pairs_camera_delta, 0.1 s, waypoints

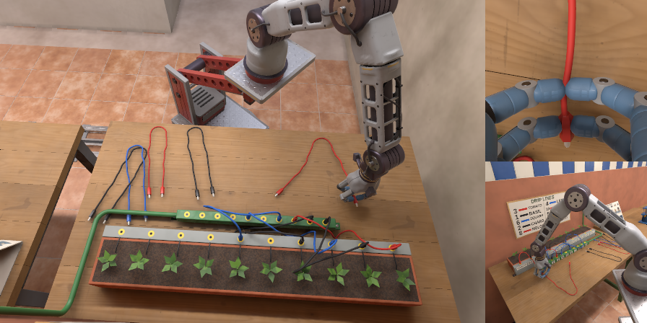R 373 114 981, 0 50 87, 99 -14 8, 0, tips 18 -7 129, 18 7 130, -18 11 129, -18 -12 129. Base. Camera 939, 1 -49 -87

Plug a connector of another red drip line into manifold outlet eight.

position x=-23 y=-26 z=-31 rotation rx=+0.1 ry=+0.0 rz=+0.7 thumb thumb_x=+0 thumb_y=+18 thumb_z=-13 index index_x=+0 index_y=-28 index_z=-23 middle middle_x=+0 middle_y=-25 middle_z=-19 ring ring_x=+0 ring_y=+27 ring_z=-20 | base forward=+0 left=+0 turn_left=+0.0
